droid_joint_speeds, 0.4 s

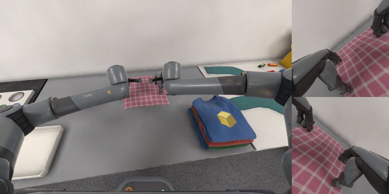R joints 76 56 -92 108 42 -55 81, 620 -78 796, 1 -1 -100, 99 14 1, 64, tips 16 7 124, 27 87 125, 6 87 124, -16 87 121. L joints 49 50 -63 111 29 -77 79, 604 111 796, 2 0 -100, -99 -13 -2, 81, tips 17 3 124, 28 -95 125, 6 -95 124, -17 -95 121. Torso joints 542. Base. Head 0 50. Camera 126 0 1292, 64 0 -77, 0 -100 0

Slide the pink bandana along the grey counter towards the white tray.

[0.00, -0.05, 0.01, 0.03, -0.03, -0.07, 0.06, 0.34, 0.000, 0.000, 0.000, 0.000, 0.000, 0.000, 0.000, 0.000, 0.000, 0.000, 0.000, 0.000, -0.07, 0.10, 0.03, 0.09, 0.00, 0.02, -0.01, 0.16, 0.000, 0.000, 0.000, 0.000, 0.000, 0.000, 0.000, 0.000, 0.000, 0.000, 0.000, 0.000, 0.000, 0.000, 0.000, 0.000, 0.00, 0.00]
